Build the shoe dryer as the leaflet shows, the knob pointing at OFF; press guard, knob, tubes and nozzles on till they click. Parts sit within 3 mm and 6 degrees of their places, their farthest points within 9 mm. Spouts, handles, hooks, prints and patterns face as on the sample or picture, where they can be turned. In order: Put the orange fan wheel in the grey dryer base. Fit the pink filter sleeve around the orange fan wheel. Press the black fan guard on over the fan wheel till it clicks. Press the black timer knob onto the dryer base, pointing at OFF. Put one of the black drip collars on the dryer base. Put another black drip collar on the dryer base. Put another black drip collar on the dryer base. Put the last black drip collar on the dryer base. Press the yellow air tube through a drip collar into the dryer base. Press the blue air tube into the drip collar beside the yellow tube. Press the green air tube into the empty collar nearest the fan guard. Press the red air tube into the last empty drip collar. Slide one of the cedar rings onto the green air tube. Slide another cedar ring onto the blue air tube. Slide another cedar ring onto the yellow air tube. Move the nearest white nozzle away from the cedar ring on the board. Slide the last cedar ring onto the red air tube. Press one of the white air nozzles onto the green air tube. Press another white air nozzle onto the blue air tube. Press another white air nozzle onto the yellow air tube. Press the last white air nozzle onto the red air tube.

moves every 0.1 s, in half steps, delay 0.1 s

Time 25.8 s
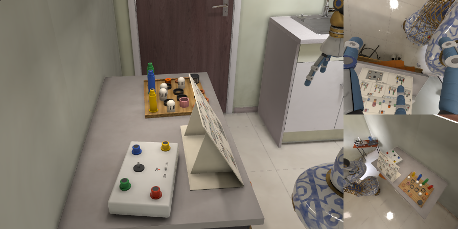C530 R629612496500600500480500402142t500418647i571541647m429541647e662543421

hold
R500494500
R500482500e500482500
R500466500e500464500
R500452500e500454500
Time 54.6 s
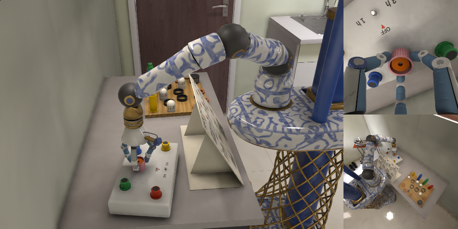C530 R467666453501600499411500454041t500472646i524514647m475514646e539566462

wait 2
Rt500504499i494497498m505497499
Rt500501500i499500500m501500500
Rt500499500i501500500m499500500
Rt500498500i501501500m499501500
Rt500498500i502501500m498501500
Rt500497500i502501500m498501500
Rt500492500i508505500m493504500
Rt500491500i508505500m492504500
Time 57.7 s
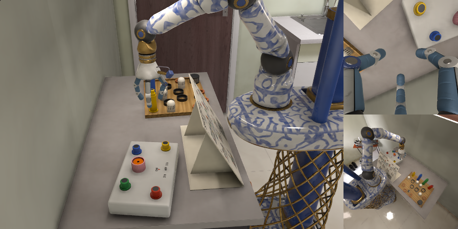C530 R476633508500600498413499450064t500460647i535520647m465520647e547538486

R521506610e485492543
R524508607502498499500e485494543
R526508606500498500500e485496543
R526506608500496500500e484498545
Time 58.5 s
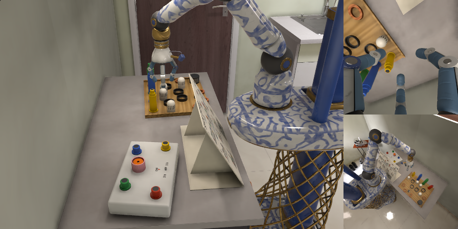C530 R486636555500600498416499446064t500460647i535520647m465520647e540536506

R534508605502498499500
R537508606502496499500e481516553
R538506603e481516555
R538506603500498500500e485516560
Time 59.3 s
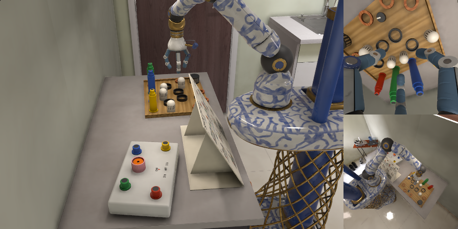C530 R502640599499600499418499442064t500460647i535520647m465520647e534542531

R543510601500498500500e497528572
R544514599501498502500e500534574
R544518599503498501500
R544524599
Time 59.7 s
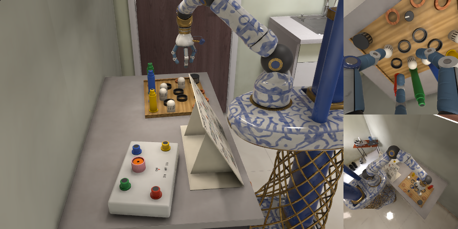C530 R511643621499600499419498441064t500460647i535520647m465520647e533548547

R542532597503498501500
R539544592
R536556585
R530566570
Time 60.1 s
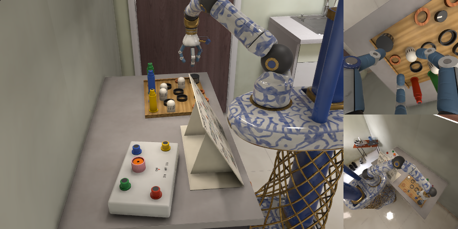C530 R520650641499600499420498440064t500460647i535520647m465520647e536559564

R523574551
R511568528e498552531
R503550512
R499528503502498499500
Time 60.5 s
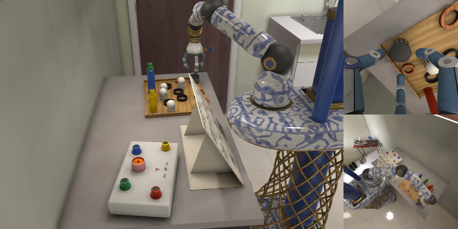C530 R524665650499600499420498440064t500460647i535520647m465520647e538572576

R500512500
hold
hold
hold
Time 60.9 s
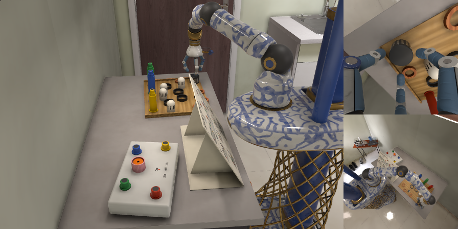C530 R524668651499600500420499440064t500460647i535520647m465520647e538574577

R499510498500502500500
R499522498
R500534500
R500538500
R500530500
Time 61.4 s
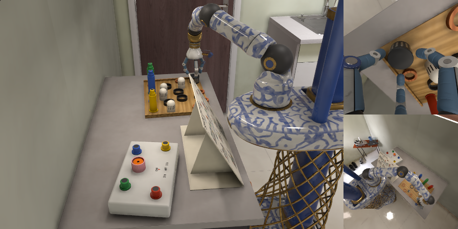C530 R524672650499600500420499440064t500460647i535520647m465520647e537576577

R500520500
R500510500
hold
hold
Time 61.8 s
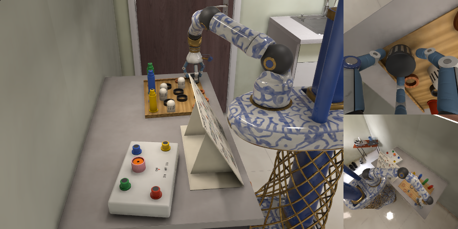C530 R524677651499600500420499440064t500460647i535520647m465520647e537579578

hold
Rt500505500i495497500m505497500
hold
Rt500505500i495497500
Rt500505500i495497500m505497500
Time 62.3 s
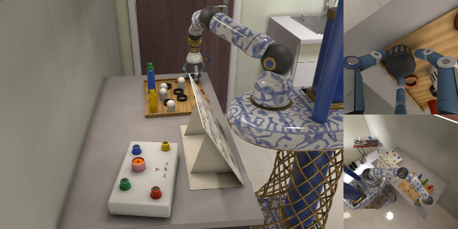C530 R524677650499600500420499440058t500463647i532518647m468518647e537579578

Rt500505500i495497500m505497500
Rt500501500i498499500m501500500
Rt500511497i486492495m514492495
Rt500522491i473484486m527484486
Rt500530486i464479477m536479478
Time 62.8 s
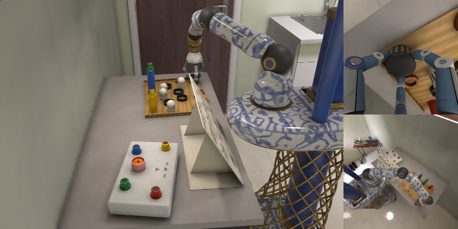C530 R524677650499600500420499440051t500466647i529516647m471517647e537579578

Ri465480479
R500490500t500528487
R500476500
R498454494
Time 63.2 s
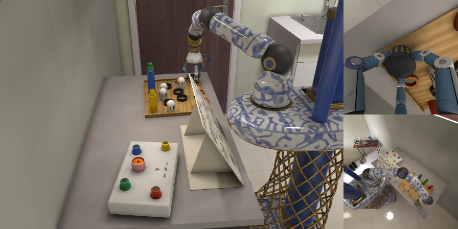C530 R524676650499600500420499440048t500468646i527516646m472517646e537578578

R495428487
R491414471
R487410451e490432448
R479414433e486430432
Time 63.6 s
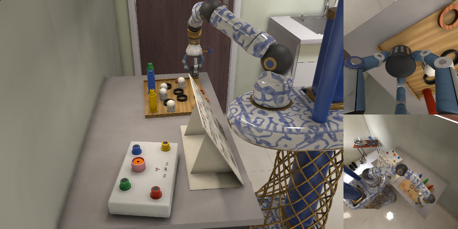C530 R523663648499600500420499440048t500468646i527516646m472517646e537569574

R477426421e490430427
R475438411e494432422
R472448404e497438417
R470460400e499446418
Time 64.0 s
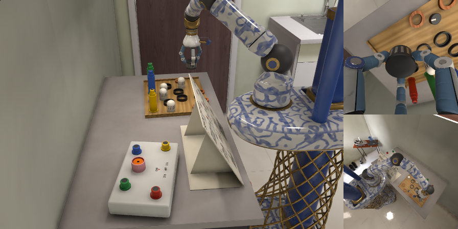C530 R518647632498600500420499440048t500468646i527516646m472517646e535553558

R467468397497500499500m534478479e504452419
R468474394e508456419
R467478392e513460421
R467482392e517464424
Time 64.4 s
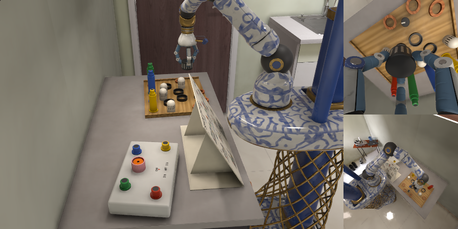C530 R512639610499600500420499440048t500468646i527516646m472517646e536542540

R467484392e520470427
R467488392e522474431
R467492392e523476435
R468494394e524480441
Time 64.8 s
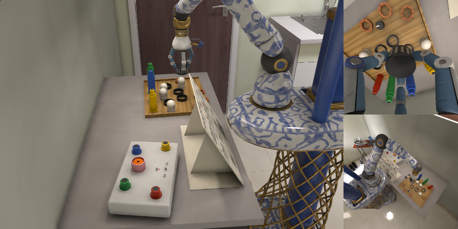C530 R505636587499600500420499440048t500468646i527516646m472517646e541535524

R468496394e525484445
R467498392e524488447
R469500392e521490451
R469502392e517494452
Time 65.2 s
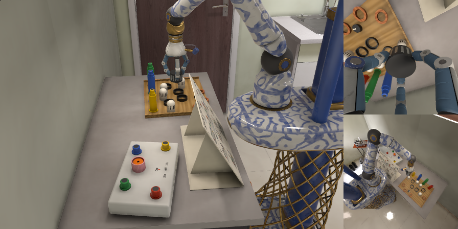C530 R499635564499600500420500440048t500468646i527516646m472517646e546532512

R467502392e516498455
R468504394e514502455
R468504394e511504457
R467504392e508506456
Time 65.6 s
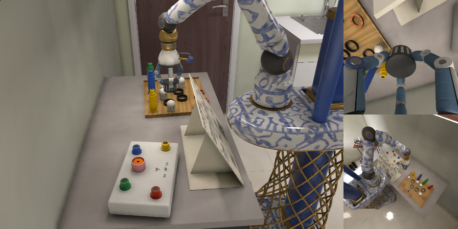C530 R492636541500600500420500440048t500468646i527516646m472517646e550531501

R467504392e506510457
R468506394e504514455
R469506396e502516456
R468506394e499518455
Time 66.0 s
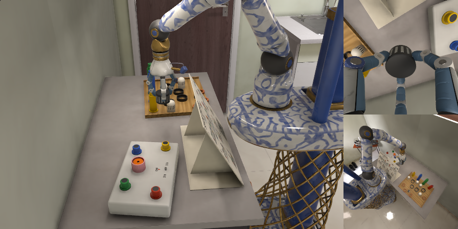C530 R486637518500600500420500440048t500468646i527516646m472517646e551533492

R467508392e497522456
R469510392e495526457
R468510394e493530457
R468512394e491534456
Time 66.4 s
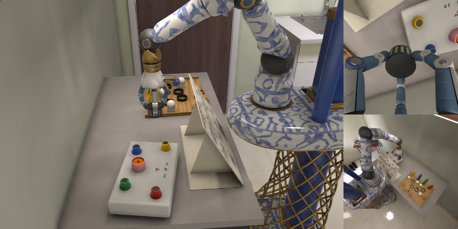C530 R479639495500600500420500440048t500468646i527516646m472517646e550538482

R468514394e487538458
R469518396e486542460
R469522396e482546462
R472528404i466481480m534477479e481550464
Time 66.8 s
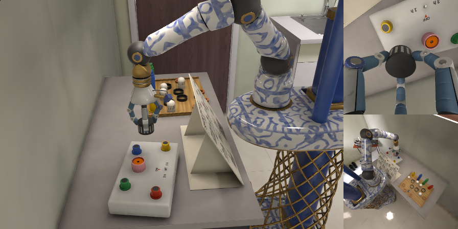C530 R473642473501600500420500440048t500468646i527516646m472517646e547547472

R474536415e481550469
R479538437e482544477
R488534466e488528486
R495524489e495514493
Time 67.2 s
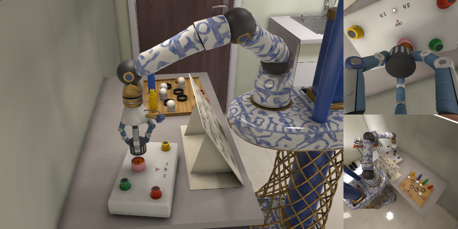C530 R468649454501600500420501440048t500468646i527516646m472516646e543558465

hold
hold
hold
hold
